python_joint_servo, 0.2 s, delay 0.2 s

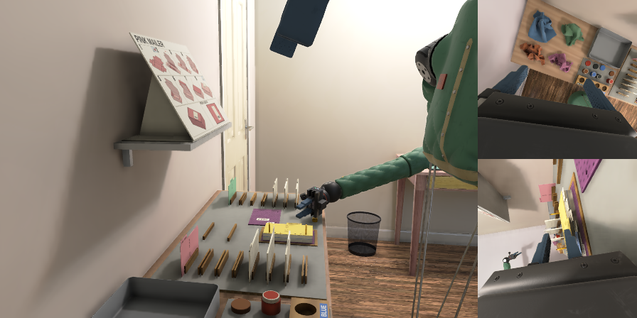R joints -32 44 0 112 -46 33 -21, 498 -354 75, 65 74 -15, -1 -19 -98, 28. L joints 32 110 -28 104 105 -70 7, 586 762 604, 36 2 -93, 4 -100 0, 110. Torso joints 870. Base. Camera 599 1050 573, 9 -97 -21, -100 -9 -1
right.servo_j([-0.550, 0.760, -0.004, 1.950, -0.796, 0.579, -0.365])
right.gripper.move(0.028)
left.servo_j([0.565, 1.922, -0.495, 1.819, 1.832, -1.221, 0.124])
left.gripper.move(0.110)
torso.move(0.870)
base.move(0.000, 0.000, 0.000)

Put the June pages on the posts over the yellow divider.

right.servo_j([-0.548, 0.774, -0.004, 1.962, -0.805, 0.586, -0.372])
left.servo_j([0.565, 1.922, -0.495, 1.820, 1.832, -1.221, 0.124])
